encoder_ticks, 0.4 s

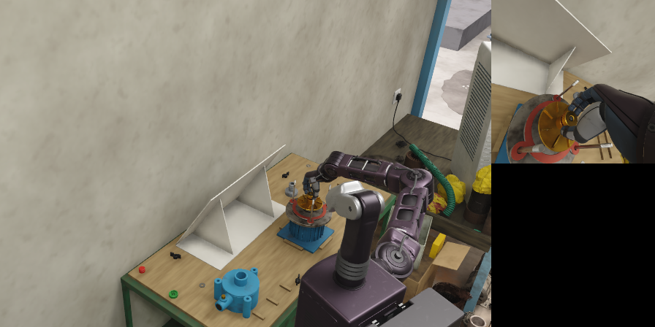R joints 110 66 -120 86 77 -48 38, 563 -397 186, -1 0 -100, 98 -19 -1, 27, tips 12 20 104, 18 60 105, 3 59 105, -11 56 102, -23 57 91. Torso joints 744. Base. Camera -449 673 1238, 66 -51 -54, -59 -81 5
3302,2800,679,3027,2920,1498,2481,27,12,20,104,18,60,105,3,59,105,-11,56,102,-23,57,91,744,0,0,2048

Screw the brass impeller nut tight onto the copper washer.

3163,2781,855,2795,3396,1430,1597,20,12,25,104,18,57,105,3,56,106,-11,53,102,-23,54,91,743,0,0,2048
